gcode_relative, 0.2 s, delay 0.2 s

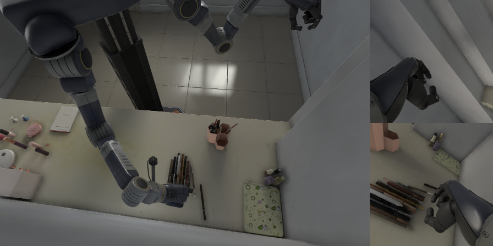R 510 -168 39, -10 10 -99, 71 71 0, 5, tips 17 32 107, 18 61 107, 7 43 74, -10 40 66, -21 39 60. L 407 505 368, 57 0 -82, -82 0 -57, 10, tips 17 -29 107, 18 -65 108, 7 -44 74, -10 -40 66, -22 -39 59. Camera 631 -180 841, -39 24 -89, 61 79 -5

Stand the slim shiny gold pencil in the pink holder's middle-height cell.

T1 G91 G1 X0.4 Y-0.1 Z-16.6
T2 G91 G1 X0.0 Y0.0 Z0.0 A0.0 B0.0 C0.0 S10.1
